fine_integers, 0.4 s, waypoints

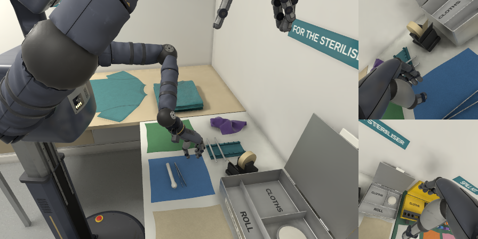R 596 -188 1512, 0 0 -100, 100 0 0, 96, tips 15 -12 123, 21 106 124, 4 106 125, -13 107 122, -28 104 102. L 498 92 920, 0 0 -100, -97 -23 0, 24, tips 15 -27 125, 21 -66 126, 4 -66 126, -12 -67 122, -28 -68 110. Base. Camera 496 -663 1611, -6 83 -56, 100 6 -1
59604,-18754,151233,-22201,-22214,8,9600,1492,-1207,12305,2112,10565,12424,394,10632,12532,-1256,10668,12163,-2816,10435,10223,49797,9159,92005,24621,-19481,-21,2414,1478,-2713,12471,2071,-6628,12573,377,-6626,12559,-1227,-6704,12196,-2792,-6825,10961,0,0,0

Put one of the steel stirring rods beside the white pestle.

59598,-18826,151232,-22201,-22209,6,9600,1492,-1200,12307,2112,10562,12425,393,10631,12533,-1256,10666,12164,-2816,10434,10224,56748,15029,92279,24644,-19484,10,2392,1460,-2700,12470,2069,-6635,12571,379,-6634,12557,-1225,-6711,12193,-2785,-6765,10962,9,0,0
